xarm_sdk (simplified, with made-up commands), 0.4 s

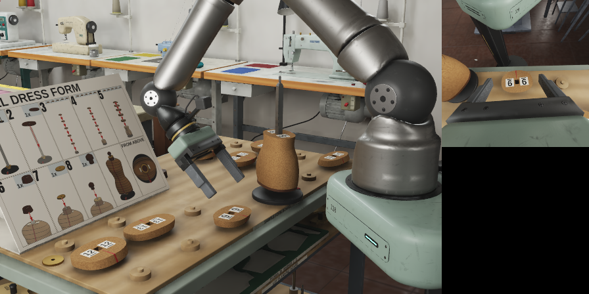R 293 -211 94, -49 51 -70, 72 69 0, 100. Base. Camera 580 881 492, -24 -93 -27, -97 25 -1
arm.set_servo_cartesian([293.1, -211.4, 93.7, -180.0, -45.2, 133.9])
arm.set_gripper_position(775)
base.move(0.0, 0.0, 0.0)

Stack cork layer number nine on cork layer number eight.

arm.set_servo_cartesian([295.2, -210.2, 83.6, -179.9, -45.1, 135.4])
